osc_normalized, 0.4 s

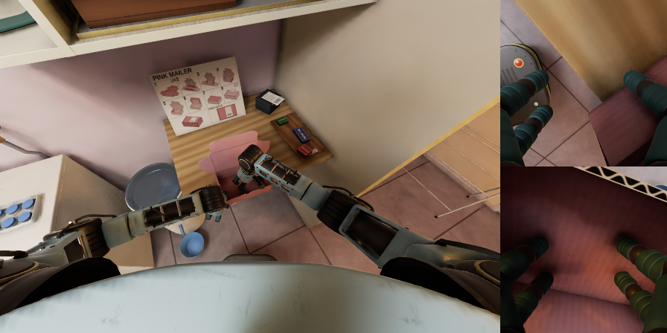R 463 17 880, 10 8 -99, -64 77 0, 57, tips 19 -38 131, 19 35 131, -19 38 131, -19 -38 131. L 348 135 877, 24 10 -97, 95 -24 21, 64, tips 19 42 131, 19 -38 131, -19 -38 131, -19 42 131. Base. Head 0 58. Camera 117 2 1557, 53 0 -85, 0 -100 0

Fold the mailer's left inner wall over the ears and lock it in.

[0.001, 0.000, -0.001, 0.000, 0.000, 0.000, -0.06, 0.000, 0.000, 0.000, 0.000, 0.012, 0.000, 0.000, 0.000, 0.000, 0.000, 0.000, 0.000, 0.016, 0.000, -0.092, -0.087, -0.153, -0.056, 0.70, 0.005, -0.146, -0.019, 0.000, 0.172, -0.031, 0.000, 0.172, -0.031, 0.000, -0.114, -0.022, 0.000, 0.000, 0.000, 0.000, 0.000]
